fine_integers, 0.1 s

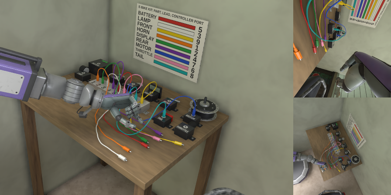R 629 -282 140, 16 -89 -44, 98 11 13, 6, tips 15 30 122, 15 65 123, 6 37 87, -9 31 79, -18 32 70. Base. Camera 103 -859 663, 61 63 -48, 75 -66 9
62883,-28151,14026,14765,15132,-7715,614,1505,2977,12177,1529,6529,12263,611,3655,8691,-895,3122,7851,-1760,3196,6966,0,0,0

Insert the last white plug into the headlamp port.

60319,-27418,8612,14854,16278,-8536,647,1501,2975,12187,1502,6597,12266,634,3635,8667,-888,3087,7711,-1740,3228,7065,2,-4,0
